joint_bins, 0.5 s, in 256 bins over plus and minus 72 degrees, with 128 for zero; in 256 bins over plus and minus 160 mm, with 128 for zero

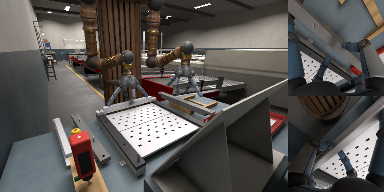R joints -10 -20 -16 123 -6 -102 14, 341 -77 86, 1 0 -100, 98 18 1, 24, tips 0 -22 178, 140 0 162, 0 21 178, -140 0 162. L joints 6 -11 1 123 0 -112 -86, 434 282 137, 0 0 -100, -19 98 0, 54, tips 0 36 179, 144 0 160, 0 -37 179, -140 0 163. Torso joints 572. Base. Camera 1144 -321 420, -86 38 -33, 40 92 0

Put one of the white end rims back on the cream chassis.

128 128 128 129 128 127 128 52 128 123 129 136 128 122 128 134 129 117 128 120 128 128 128 128 128 128 128 70 128 128 128 128 128 128 128 128 128 128 128 128 128 128 128 128
